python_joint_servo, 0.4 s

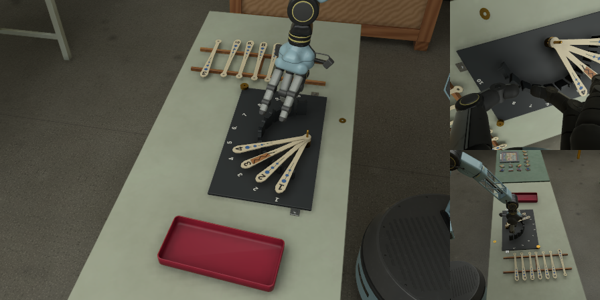R joints 40 28 23 119 -4 33 -70, 603 -159 88, 8 13 -99, 57 81 15, 20, tips 0 -23 158, 30 125 157, 0 20 160, -30 124 157. Torso joints 507. Camera 855 937 1008, -3 -70 -71, -100 8 -4
arm.servo_j([0.698, 0.491, 0.410, 2.081, -0.077, 0.574, -1.225])
arm.gripper.move(0.020)
arm.move_thumb(0.000, -0.023, 0.158)
arm.move_index(0.030, 0.125, 0.157)
arm.move_middle(0.000, 0.020, 0.160)
arm.move_ring(-0.030, 0.124, 0.157)
torso.move(0.507)

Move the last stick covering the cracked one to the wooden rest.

arm.servo_j([0.635, 0.536, 0.478, 2.048, -0.154, 0.609, -1.343])
arm.move_index(0.030, 0.126, 0.157)
arm.move_middle(0.000, 0.021, 0.160)
